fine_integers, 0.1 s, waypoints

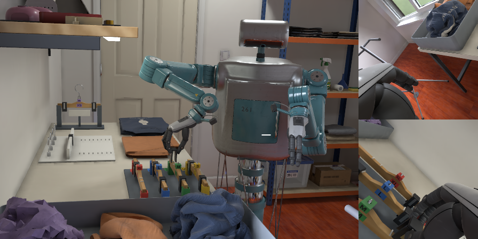R 453 -303 123, 5 -14 -99, 37 -92 15, 17, tips 15 32 124, 24 63 125, 6 63 125. L 545 118 163, 0 0 -100, -100 0 0, 96, tips 15 12 123, 21 -106 124, 4 -106 125. Base. Camera 1860 -55 548, -96 -16 -21, -17 98 4
45324,-30315,12346,29382,5624,345,1660,1475,3152,12426,2381,6298,12539,597,6326,12536,54471,11830,16334,22212,-22212,0,9600,1515,1196,12310,2122,-10565,12425,411,-10618,12530,0,0,0

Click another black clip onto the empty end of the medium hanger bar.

45311,-30325,11996,29765,5813,452,310,1525,4121,12142,2315,5842,12391,637,5978,12413,54489,11842,16395,22212,-22207,0,9600,1515,1196,12310,2122,-10565,12425,411,-10618,12530,-12,-28,-2
